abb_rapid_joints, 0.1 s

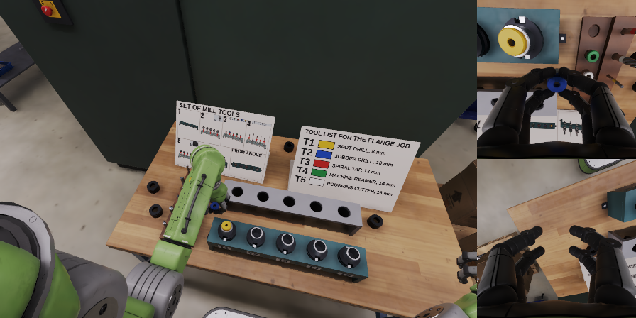R joints 52 -9 73 46 124 143 -1, 355 -543 239, 0 0 -100, 28 96 0, 40, tips 19 -28 147, 18 28 147, -18 28 146, -18 -28 146. L joints -4 -27 66 64 47 -130 -39, 446 173 154, 0 0 -100, 0 100 0, 3, tips 19 10 145, 18 -9 145, -18 -10 145, -18 11 145. Torso joints 841. Base. Camera 108 15 881, 60 13 -79, 21 -98 0
T_ROB_R: MoveAbsJ [51.8,-8.8,73.2,45.8,124.0,142.8,-1.3], vmax, fine, tool0;
T_ROB_R: g_MoveTo 39.9;
T_ROB_R: Set_thumb [18.9,-28.2,146.6];
T_ROB_R: Set_index [18.4,27.8,146.7];
T_ROB_R: Set_middle [-18.4,28.2,146.3];
T_ROB_R: Set_ring [-18.4,-28.2,146.3];
T_ROB_L: MoveAbsJ [-3.8,-26.7,66.4,63.7,46.9,-130.1,-39.2], vmax, fine, tool0;
T_ROB_L: g_MoveTo 2.8;
T_ROB_L: Set_thumb [19.0,9.8,145.4];
T_ROB_L: Set_index [18.4,-9.0,145.4];
T_ROB_L: Set_middle [-18.4,-9.8,145.3];
T_ROB_L: Set_ring [-18.4,10.8,145.4];
Set_torso [840.9];
Set_base [0.0,0.0,0.0];

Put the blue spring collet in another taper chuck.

T_ROB_R: MoveAbsJ [51.9,-8.9,73.3,45.8,124.1,142.9,-1.4], vmax, fine, tool0;
T_ROB_R: g_MoveTo 40.0;
T_ROB_R: Set_thumb [18.5,-28.7,146.1];
T_ROB_R: Set_index [18.4,27.7,146.8];
T_ROB_R: Set_middle [-18.4,28.5,146.2];
T_ROB_L: MoveAbsJ [-11.6,-29.0,71.9,62.3,49.3,-133.0,-29.4], vmax, fine, tool0;
T_ROB_L: g_MoveTo 0.0;
T_ROB_L: Set_thumb [18.5,3.3,142.6];
T_ROB_L: Set_index [18.4,3.0,139.8];
T_ROB_L: Set_middle [-18.4,1.2,140.5];
T_ROB_L: Set_ring [-18.4,-1.1,140.5];
